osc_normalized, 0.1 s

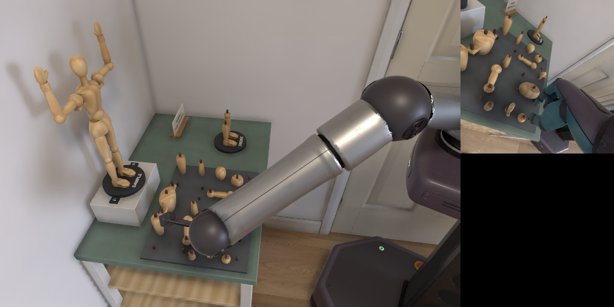R 460 425 86, 0 0 -100, 28 -96 0, 7, tips 15 31 124, 15 63 125, 7 44 74, -10 40 66, -21 39 60. Camera 218 763 745, 41 -62 -67, -84 -55 -1

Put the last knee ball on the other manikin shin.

[-0.003, 0.002, -0.009, 0.000, 0.000, 0.000, 0.85, 0.000, 0.000, 0.000, 0.000, 0.000, 0.000, 0.000, 0.000, 0.000, 0.000, 0.000, 0.000, 0.000, 0.000, 0.000]
